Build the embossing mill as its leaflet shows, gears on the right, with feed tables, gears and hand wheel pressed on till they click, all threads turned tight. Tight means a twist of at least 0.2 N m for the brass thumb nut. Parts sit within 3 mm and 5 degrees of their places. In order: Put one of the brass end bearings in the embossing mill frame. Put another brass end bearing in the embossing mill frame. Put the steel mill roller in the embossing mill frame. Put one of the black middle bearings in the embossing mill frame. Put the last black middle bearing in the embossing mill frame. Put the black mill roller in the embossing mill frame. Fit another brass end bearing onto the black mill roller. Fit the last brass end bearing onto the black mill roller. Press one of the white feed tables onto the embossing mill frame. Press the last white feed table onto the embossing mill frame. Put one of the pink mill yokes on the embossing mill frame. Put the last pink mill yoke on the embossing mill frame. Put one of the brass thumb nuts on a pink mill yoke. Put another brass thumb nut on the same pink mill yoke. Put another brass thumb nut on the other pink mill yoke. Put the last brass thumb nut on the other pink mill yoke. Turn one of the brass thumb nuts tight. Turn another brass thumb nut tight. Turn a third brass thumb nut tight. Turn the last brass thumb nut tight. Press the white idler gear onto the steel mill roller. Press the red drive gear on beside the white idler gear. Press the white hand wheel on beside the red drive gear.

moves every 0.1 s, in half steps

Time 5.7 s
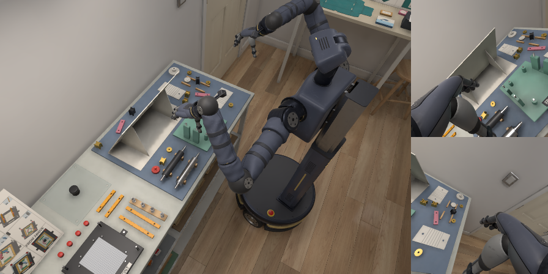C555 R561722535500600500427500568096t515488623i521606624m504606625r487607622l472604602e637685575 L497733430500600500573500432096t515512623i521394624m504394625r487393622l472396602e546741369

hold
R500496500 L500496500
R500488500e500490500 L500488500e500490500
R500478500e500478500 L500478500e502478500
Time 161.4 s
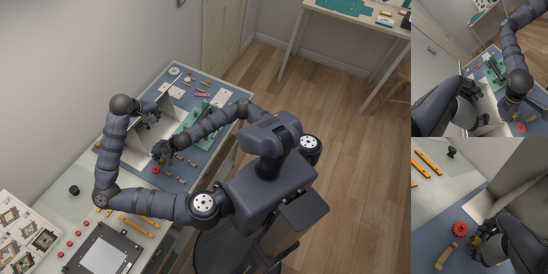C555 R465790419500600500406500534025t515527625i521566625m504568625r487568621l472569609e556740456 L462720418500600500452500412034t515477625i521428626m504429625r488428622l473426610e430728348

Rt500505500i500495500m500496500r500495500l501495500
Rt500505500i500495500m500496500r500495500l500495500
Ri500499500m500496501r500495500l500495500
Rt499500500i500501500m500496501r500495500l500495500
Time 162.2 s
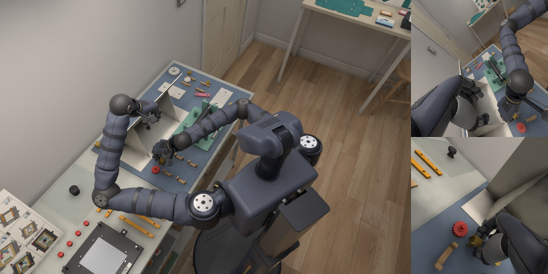C555 R465790419500600500406500534017t515532624i522563626m504565625r487559621l473561609e556740456 L462720418500600499452500412034t515477625i521428626m504429625r488428622l472426610e430728348

Rt501512497i499493498m500497499r500499500l500499500
Rt501511497i499492498m500496499
hold
hold
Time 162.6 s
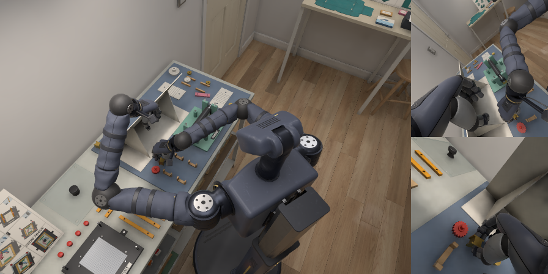C555 R465790419500600500406500534017t515532624i521563626m504565625r487558621l472560609e556740456 L462720418500600500452500412034t515477625i521428626m504429625r488428622l472426610e430728348

R501482503500498500500
R505462507500494500500
R520444525500484500500
R535436543500474500500e551460543
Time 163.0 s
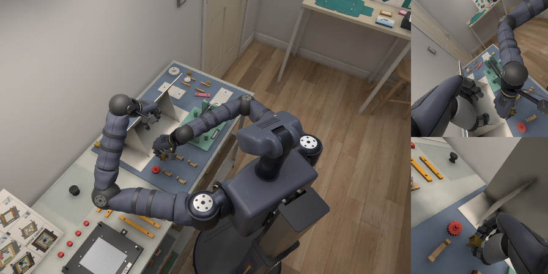C555 R467782422500600500403500526017t515532624i521563626m504564625r487558621l472560609e558737459 L461720418500600500452500412034t515477625i521428626m504429625r488428622l472426610e430728348

R545430555499466502500
R547430559499462502500
R547432559498462499500
R547432559498462499500
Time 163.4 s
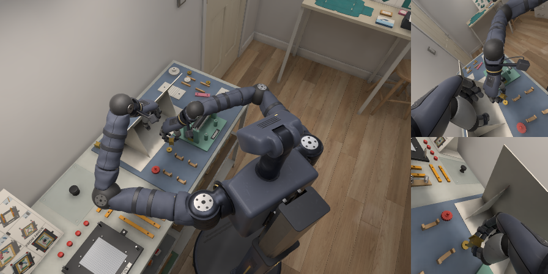C555 R477767435500600500400500499017t515532624i521563626m504564625r487558621l472560609e573729468 L462720419500600500452500412034t515477625i521428626m504429625r488428622l472426610e430728348

R546434561500462500500
R547438563500462500500
R550446563500462500500
R551454564500462500500
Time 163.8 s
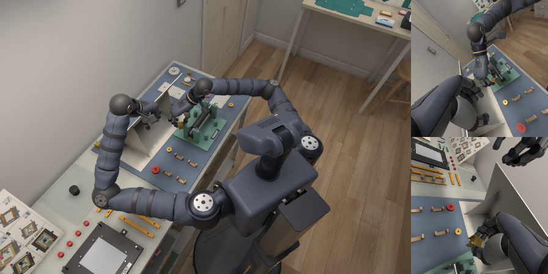C555 R488755448499600500404499471017t515532624i521563626m504564625r487558621l472560609e585726473 L462720418500600500452500412034t515477625i521428626m504429625r488428622l472426610e430728348

R550462565500462500500
R551470568500462500500
R555482570500462500500
R556490571501462498500e523502504
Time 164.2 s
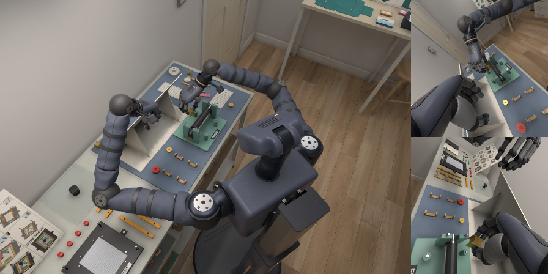C555 R499749463498600499416498446017t515532624i521563626m504564625r487558621l472560609e592728474 L462720418500600500452500412034t515477625i521428626m504429625r488428622l472426610e430728348

R557502574501460498500e517500503
R559510575500460500500e512502502
R559520575500462500500
R558522576500464500500t502510497
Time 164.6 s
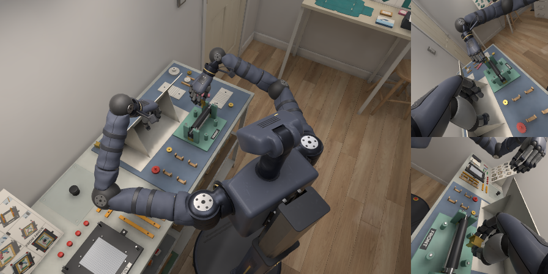C555 R511752479498600499434498425017t515532624i521563626m504564625r487558621l472560609e595729475 L462720418500600500452500412034t515477625i521428626m504429625r488428622l473426610e430728348

R557526574500464500500
R550530565501468498500
R532534541501478498500
R513534517
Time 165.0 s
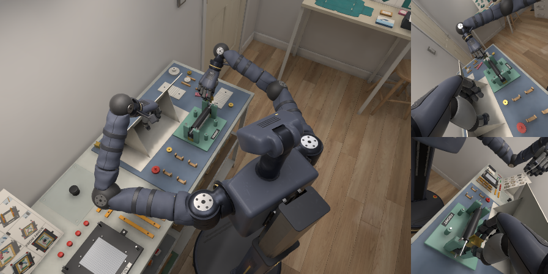C555 R520759490498600498450497413017t516532624i521563626m504564625r487558621l472560609e594730474 L462720419500600499452500412034t515477625i521428626m504429625r488428622l473426610e430728348

R503522502
hold
hold
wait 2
R498500499
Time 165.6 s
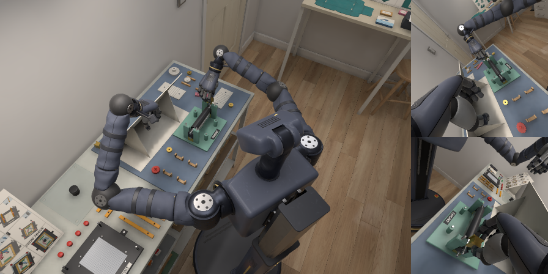C555 R520761490499600498450498413017t516532624i521563626m504564625r487558621l472560609e594731474 L462720418500600499452500412034t515477625i521428626m504429625r488428622l472426610e430728348

hold
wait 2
Rt501510497i500493498r501503500l500505501
R500498500
Rr501505501l500505501
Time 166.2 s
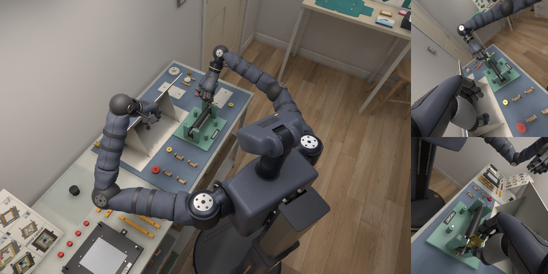C555 R520761490499600498450498413017t516532624i521563626m504564625r488560621l472563610e594731474 L462720418500600499452500412034t515477625i521428626m504429625r488428622l473426610e430728348

Rr501505502l500505500
Rr501505501l500505500
Rr500505501l500505500
Ri499494498l500505500
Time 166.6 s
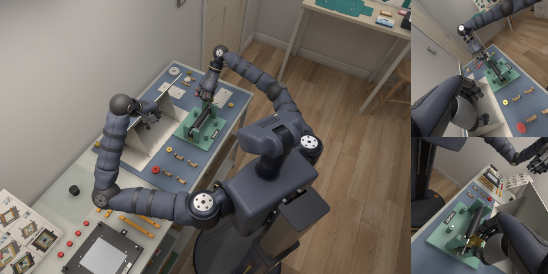C555 R520761490499600498450498413017t516532624i521563626m504564625r489566623l472569610e594731474 L462720418500600499452500412034t515477625i521428626m504429625r488428622l472426610e430728348

Rr500504501l500505500
hold
hold
R501504498498498499500
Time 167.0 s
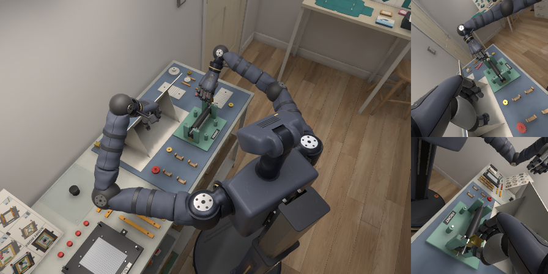C555 R520761490499600499450498413017t516532624i521564626m504564625r489570624l472574610e594731474 L462720418500600499452500412034t515477625i521428626m504429625r488428622l473426610e430728348

R501510498496498500500
R501516498
R502518501
R502524501501500498500
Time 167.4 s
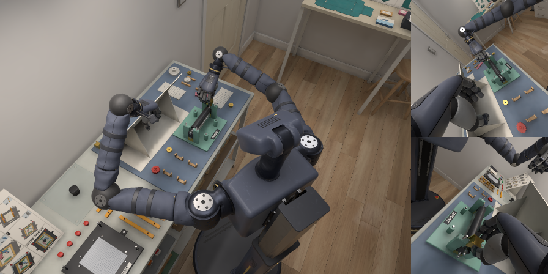C555 R520764490499600497451496413017t516532624i521564626m504564625r489570624l472574610e594733474 L462720419500600499452500412034t515477625i521428626m504429625r488428622l473426610e430728348

R502530501e504506500
R500526500
R502516501499500502500
hold
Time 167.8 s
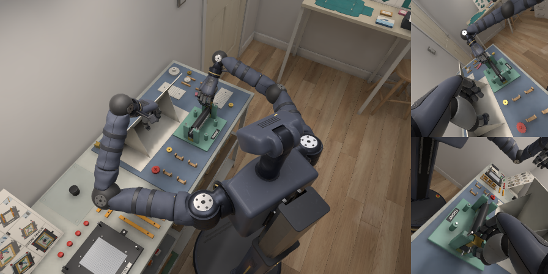C555 R521769490500600497451497413017t516532624i521564626m504564625r489570624l472574610e594735474 L462720418500600499452500412034t515477625i521428626m504429625r488428622l473426610e430728348

hold
R500500500
hold
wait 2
Rt500505499i500497499m500498499r500502500l501501500 L484498505502498501500
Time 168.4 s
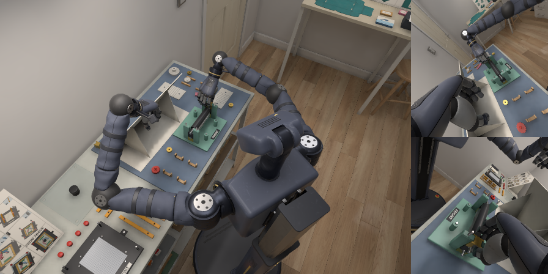C555 R521769490499600496451496413017t516532624i521564626m504564625r489570624l472574610e594735474 L462719419500600500452500412034t515477625i521428626m504429625r488428622l473426610e430728348

Rt500499500i500499500m500499500r500501500l499500500 L462498511
Rt500499500i500501500m500502500r500501500l500501500 L435498518501498503500
Rt500497500i500503500m500503500r500502500l500503500 L414498525502498504500
Rt500497500i500504500m500504500r500504500l500505500 L404504528502498504500
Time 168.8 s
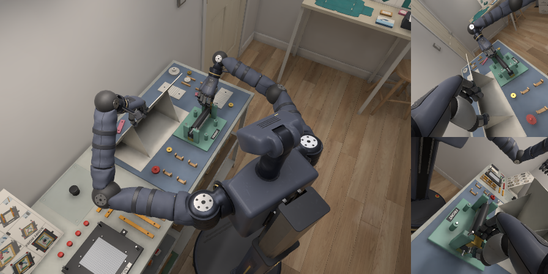C555 R521769490499600496451496413022t515530624i521566626m504567625r489572624l472576610e594735474 L446719423499600501454500411034t515477625i521428626m504429625r488428622l472426610e430728348

Rt500494500i500506500m500506500r500505499l500507500 L402516527502498505500
Rt500494500i500506500m500504500r499501498l500504499 L404530528503496506500
R500498500t500495500r499499498l500501499 L406542527503496506500
R500484500i500501500r499497499l500498499 L410554525503496506500
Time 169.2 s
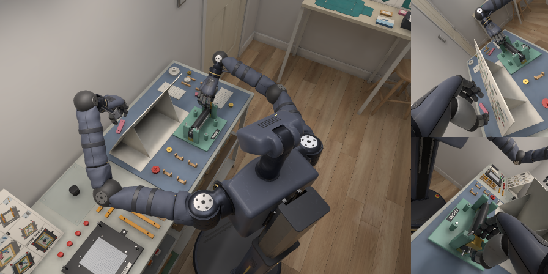C555 R521769490499600496451496413033t515523624i521572626m504571625r488574622l472581609e594735474 L426726429495600503456500410034t515477625i521428626m504429625r488428622l472426610e430728350

R500466500500502500500l500496500 L417564524503496506500
R507448499500510500500l500494500 L425572522502496508500
R516438500500518500500l500495500 L432578519
R524438502500526500500 L437584517503498506500
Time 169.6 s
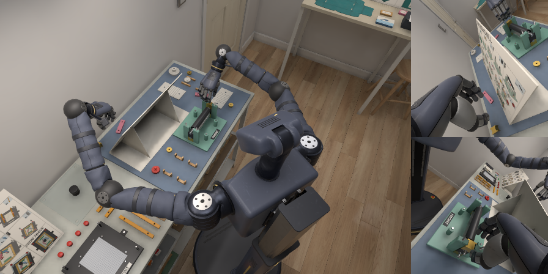C555 R522759490499600497445497417034t515523624i521572626m504571625r488572622l472575609e597731475 L411740433492600503458500409034t515477625i521428626m504429625r488428622l472426610e431733351

R530444503500532500500 L443588516503498506500
R530450503501536498500 L445590515503496506500e502524497
R531450502501536498500e556480502 L447590516
R530450501500534500500e557474500 L445590515502496505500
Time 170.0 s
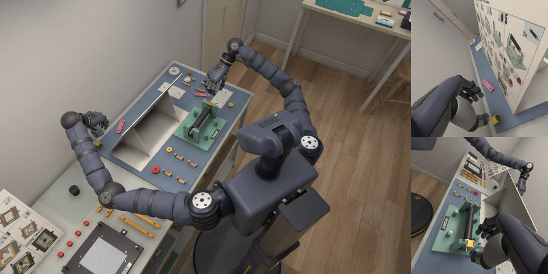C555 R529746491499600498424498435034t515523624i521572626m504571625r488572622l472574609e608728476 L398761437488599505460500409034t515477625i521428626m504429625r488428622l472426610e432738352

R529450502500534500500e552478497 L447592516503498506500
R529452505501536498500 L450588515503498506500
R530450503501536498500 L454580513
R530450501501536498500 L470562508502498504500
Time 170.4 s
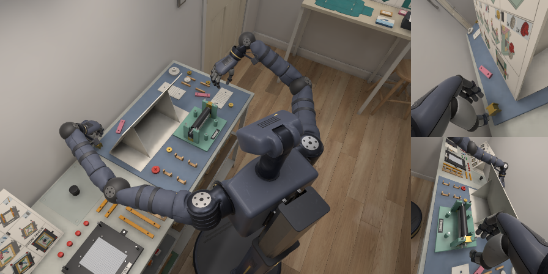C555 R535736492499600499410499457034t515523624i521572626m504571625r488572622l472574609e618723475 L387780440485599506461500408034t515477625i521428626m504429625r488428622l472426610e434742358

R529450502502534501500 L486542504
R530450503502534501500 L496522500
R531452502501534498500
R529454502501534498500
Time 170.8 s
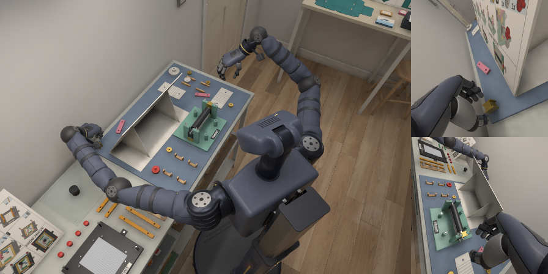C555 R541727492499600500402499479034t515523624i521572626m504571625r488572622l472574609e626718473 L386784440484598507461500408034t515477625i521428626m504429625r488428622l472426610e435744359

R524458502501530498500
R520468502500522500500
R512478500500514500500
R506490501500508500500
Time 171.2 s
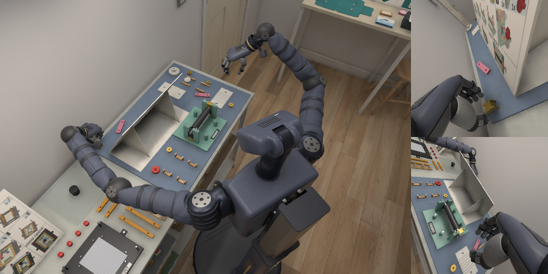C555 R545719493500600500400500497034t515523624i521572626m504571625r488572622l472574609e630715472 L386784440484598507461500408034t515477625i521428626m504429625r488428622l472426610e435744359

hold
hold
hold
L502514501
L502528501500498500500
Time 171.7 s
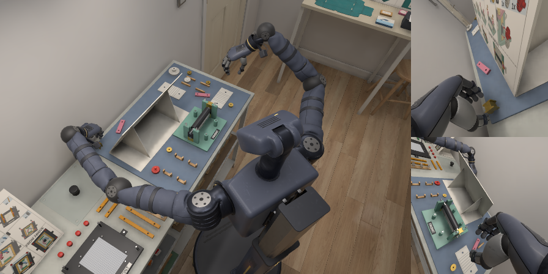C555 R545720493500600500400500497034t515523624i521572626m504571625r488572622l472574609e630715472 L386785440484598507461500408034t515477625i521428626m504429625r488428622l472426610e435744359

L500534500
L500530500
L500518500
hold
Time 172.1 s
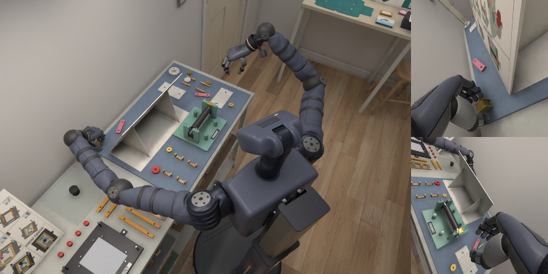C555 R545720493500600500400500497034t515523624i521572626m504571625r488572622l472574609e630715472 L386790440484598507462500407034t515477625i521428626m504429625r488428622l472426610e436747359

hold
hold
Lt500494500i500507500m500505500r500505500l500504500
hold
Lt500494500i500508499m500505500r500505500l500504500
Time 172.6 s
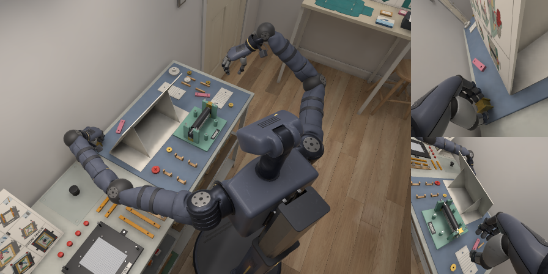C555 R545720493500600500400500497034t515523624i521572626m504571625r488572622l472574609e630715472 L386791440484598507462500407028t515475625i521432626m504431625r488430622l472428610e436747360

Lt500495500i500507499m500505500r500505500l500505500
Lt500495500i500506500m500505500r500505500l500505500
Lt500500499i499500500m500505500r500505500l500506500
Lt501497499i499502499m501500500r500507500l500507500
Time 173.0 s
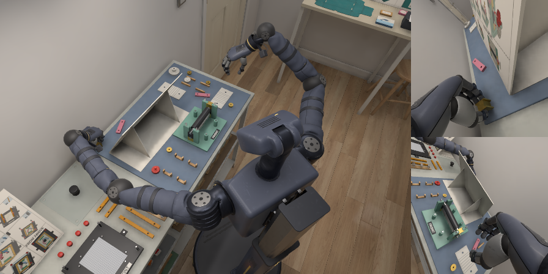C555 R545720493500600500400500497034t515523624i521572626m504571625r488572622l472574609e630715472 L386791440484598507462500407019t515471625i521438626m504437626r488437622l472435610e436747360

Lt501492497i500504498m500500499
Lt501487497i500506498m500501499
Lt501487497m500503499
Li500507498
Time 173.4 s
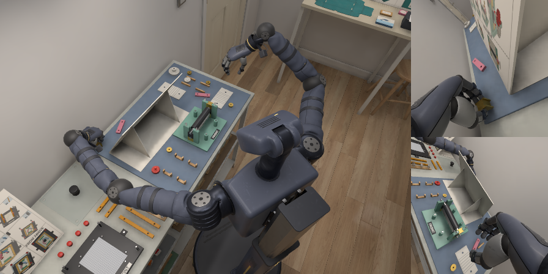C555 R545720493500600500400500497034t515523624i521572626m504571625r488572622l472574609e630715472 L386791440484598507462500407017t515469624i521437625m504436625r488443622l472440610e436747359

Lt501489497
hold
hold
L503480499
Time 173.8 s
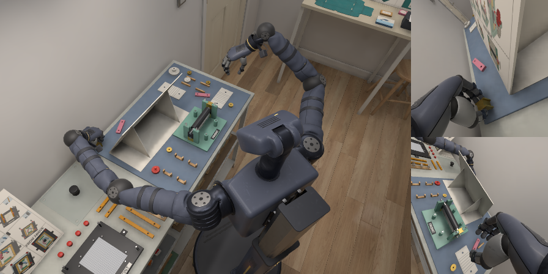C555 R545720493500600500400500497034t515523624i521572626m504571625r488572622l472574609e630715472 L386791440484598507462500407017t515468624i522437625m504436625r488443622l472440610e436747359

L506458497
L519432488
L531414478
L537402471
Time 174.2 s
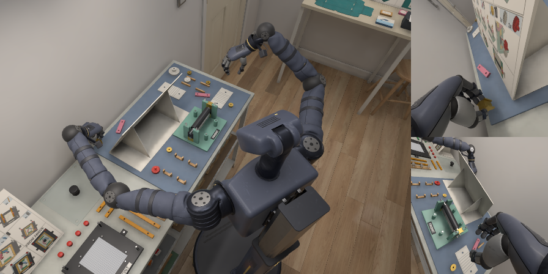C555 R545720493500600500400500497034t515523624i521572626m504571625r488572622l472574609e630715472 L390778438484598507462500407017t515468624i522437625m504436626r488443622l472440610e433745353

L543400469
L543400469e486470460
L544400472i499509498m500502499l500501500e487464470
Re504490498 L544400472
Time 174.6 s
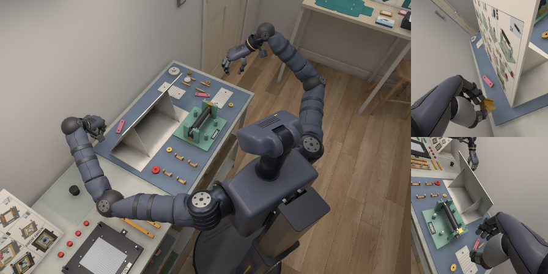C555 R545720493500600500400500497034t515523624i521572626m504571625r488572622l472574609e630715472 L399757431483598507462500407015t514468624i522437626m504438625r488443622l472440610e431739344

L547400474
L551400476
L556402483
L559406490
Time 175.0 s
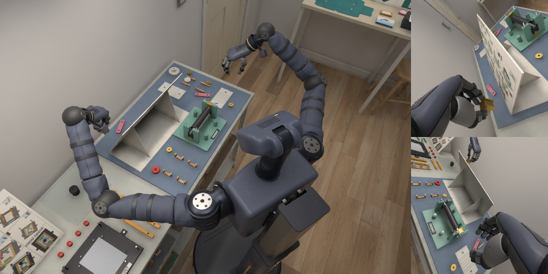C555 R545719493500600500400500497034t515523624i521572626m504571625r488572622l472574609e631714472 L409736426484598507462500407015t514468624i522437626m504438625r488443622l472441610e430733342

L563408494
L567410499
L574416503
L587438508498502499500
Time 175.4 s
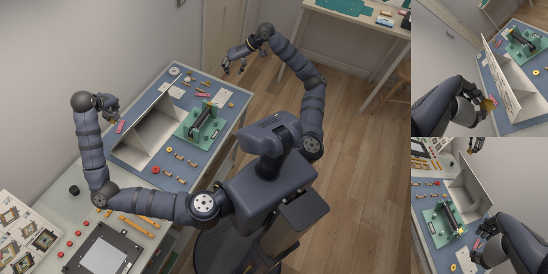C555 R545720493500600500400500497034t515523624i521572626m504571625r488572622l472574609e631714472 L424717426484598507462500407015t514468624i522437626m504438625r488443622l472441610e430725348

L600464515e505480524
L605492521501504498500
L605514522
L603530526501504498500
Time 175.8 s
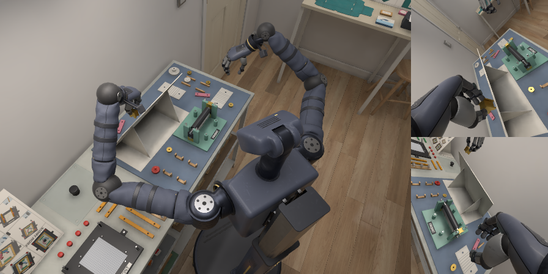C555 R545720493500600500400500497034t515523624i521572626m504571625r488572622l472574609e631714472 L445714430484598507460501408015t514468624i522437626m504438625r488443622l472441610e431724353

L600538527501504498500
L600542527503504499500
L598544526501504498500
L594550528501504498500
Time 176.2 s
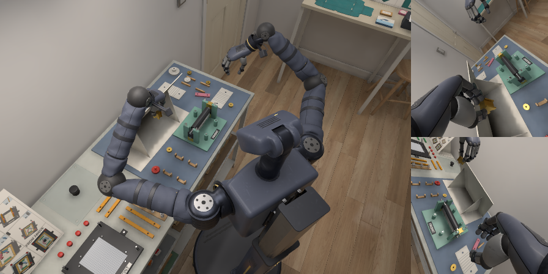C555 R545720493500600500400500497034t515523624i521572626m504571625r488572622l472574609e631714472 L467723436485598509458501409015t514468624i522437626m504438625r488443622l472441610e433728360

L589558530501506498500
L582566530503506499500
L574572533503506499500
L568580534501506498500t503490498i499510497
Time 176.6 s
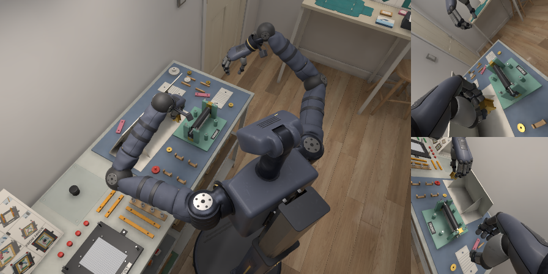C555 R545720493500600500400500497034t515523624i521572626m504571625r488572622l472574609e631714472 L485737443485598510454503411015t514468624i522437626m504438625r488443622l472441610e436735368

L564584534501506498500
L558584531503504499500
L550578526503504499500
L531562515
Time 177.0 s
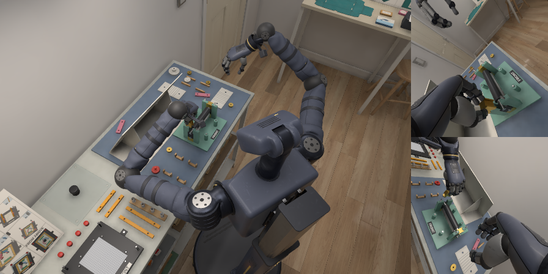C555 R545720493500600500400500497034t515523624i521572626m504571625r488572622l472574609e631714472 L496753449486598511452503413015t515468625i521438626m504439624r488443622l472441610e441745373

L512546507
L502524501
hold
Lm500500501
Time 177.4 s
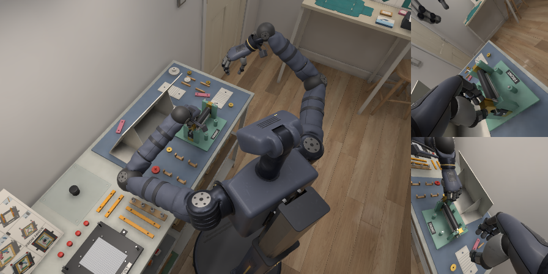C555 R545720493500600500400500497034t515523624i521572626m504571625r488572622l472574609e631714472 L499761450487598512451504413015t515468625i521438626m504439624r488443622l472441610e442749373

hold
Lt501489497r500498500l500498500
Lr501497500l499495501
Lr501496501
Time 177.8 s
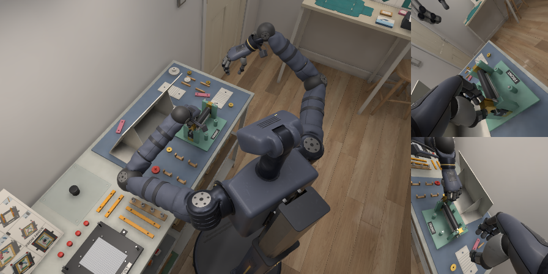C555 R545720493500600500400500497034t515523624i521572626m504571625r488572622l472574609e631714472 L499761450487598512451504413015t515468625i521438626m504439626r488441622l472439610e442749373

Lt503490497i499506498m500500499r501495501l500495501
Lr500495501l500495500
Lm500501499r500496501l500495500
Li500508498r500496501l500495500
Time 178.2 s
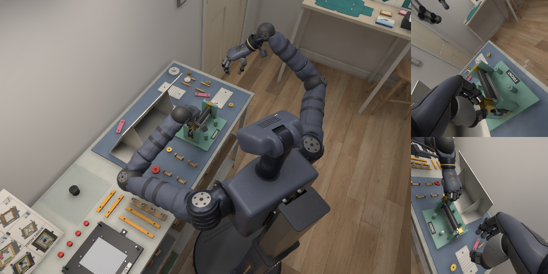C555 R545720493500600500400500497034t515523624i521572626m504571625r488572622l472574609e631714472 L499761450487598512451504413015t516467624i521436626m504438625r489435623l472432611e442748373

Lt501491498m500501500r500496500l500495500
hold
hold
L501500498505500503500
